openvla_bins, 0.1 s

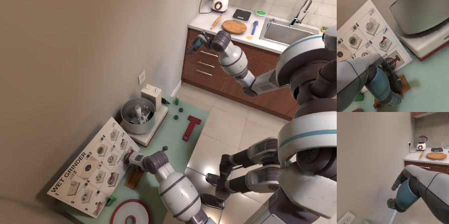R 135 -402 1113, -67 33 67, 18 -80 58, 17, tips 21 32 153, 23 84 155, 8 55 93. L -165 308 982, -7 63 78, 90 37 -21, 51, tips 21 -9 153, 21 -108 155, 8 -54 93. Base. Camera 1030, 4 -59 -81

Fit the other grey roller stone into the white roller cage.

128 128 128 128 128 128 36 128 128 128 128 128 128 128 128 128 128 128 128 128 128 128 103 128 126 128 128 130 128 128 128 128 128 128 128
